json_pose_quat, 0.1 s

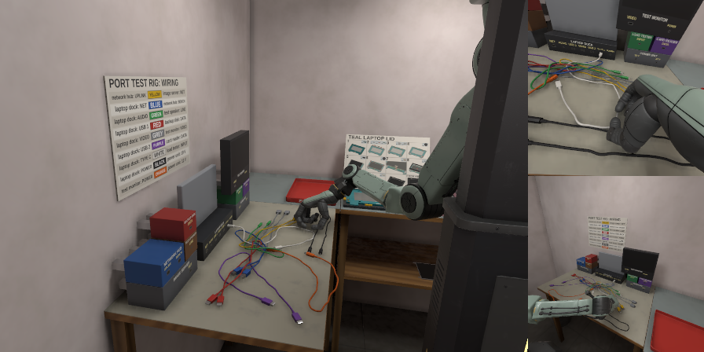R 445 429 8, -41 11 -91, 26 97 0, 5, tips 22 39 128, 24 74 131, 8 52 90, -13 48 79. Base. Camera -743 310 545, 94 23 -27, 24 -97 1
{"arm": {"position": [0.445, 0.429, 0.008], "rotation": [0.215, -0.128, -0.968, -0.031], "gripper": 0.005, "thumb": [0.022, 0.039, 0.128], "index": [0.024, 0.074, 0.131], "middle": [0.008, 0.052, 0.090], "ring": [-0.013, 0.048, 0.079]}, "base": [0.000, 0.000, 0.000]}

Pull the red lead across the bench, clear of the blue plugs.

{"arm": {"position": [0.445, 0.429, 0.009], "index": [0.024, 0.074, 0.130], "middle": [0.007, 0.052, 0.089], "ring": [-0.013, 0.049, 0.079]}}
